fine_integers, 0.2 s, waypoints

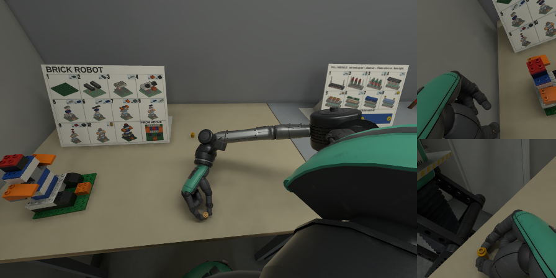R 249 -161 17, -77 3 -64, 4 100 0, 2, tips 15 36 124, 16 61 125, 6 44 64, -10 42 56, -22 41 51. L 491 308 244, -1 -1 -100, -100 9 1, 11, tips 15 -28 124, 15 -66 125, 6 -43 74, -10 -40 66, -21 -39 60. Base. Head -34 40. Camera 107 -48 490, 57 -43 -69, -56 -82 5
24868,-16110,1709,-512,-22635,-215,177,1466,3572,12411,1551,6067,12492,634,4431,6355,-987,4166,5650,-2192,4112,5117,49058,30759,24389,21057,-23127,56,1094,1537,-2846,12431,1540,-6557,12540,616,-4324,7382,-957,-3976,6632,-2135,-3880,5979,0,0,0,-6008,6967

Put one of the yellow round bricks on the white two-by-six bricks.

24946,-16085,2039,-470,-22679,-297,29,1715,5269,11825,1880,4420,11918,630,4479,6316,-989,4251,5566,-2188,4203,5038,49065,30764,24404,21058,-23128,55,1037,1534,-2854,12431,1526,-6556,12536,604,-4325,7339,-958,-3977,6642,-2094,-3885,5921,-7,-2,0,-5987,6968
